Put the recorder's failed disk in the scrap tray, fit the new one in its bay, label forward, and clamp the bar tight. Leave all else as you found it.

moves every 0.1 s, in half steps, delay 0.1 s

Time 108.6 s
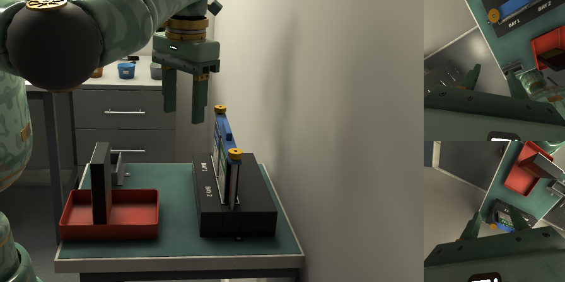C523 R490568432500600500429500571059e460528368 L481569517500600500445500417059e440536572

hold
hold
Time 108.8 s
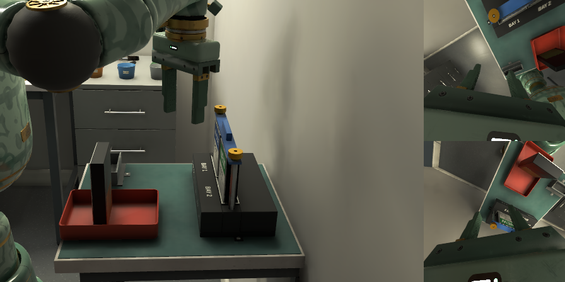C523 R490568432500600500429500571059e460528368 L481569517500600500445500417059e440536572

hold
R499498499
done
